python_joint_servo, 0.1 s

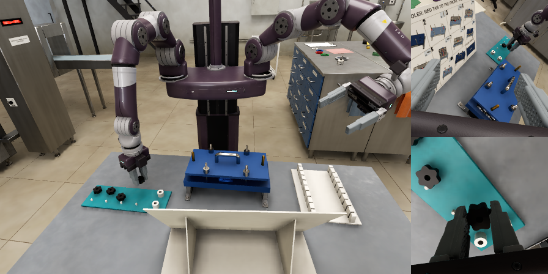R joints 12 44 37 81 0 17 -68, 445 -273 83, 1 0 -100, -83 56 -1, 28. L joints 41 51 8 68 -123 -93 -115, 513 328 372, 27 -88 -40, -87 -40 29, 94. Torso joints 849. Base. Camera 1075 39 651, -85 -8 -52, -7 100 -4
right.servo_j([0.218, 0.774, 0.645, 1.414, 0.003, 0.292, -1.193])
right.gripper.move(0.028)
left.servo_j([0.708, 0.898, 0.140, 1.188, -2.145, -1.617, -2.010])
left.gripper.move(0.094)
torso.move(0.849)
base.move(0.000, 0.000, 0.000)

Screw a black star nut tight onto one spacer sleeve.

right.servo_j([0.168, 0.606, 0.631, 1.527, 0.011, 0.363, -1.455])
right.gripper.move(0.000)
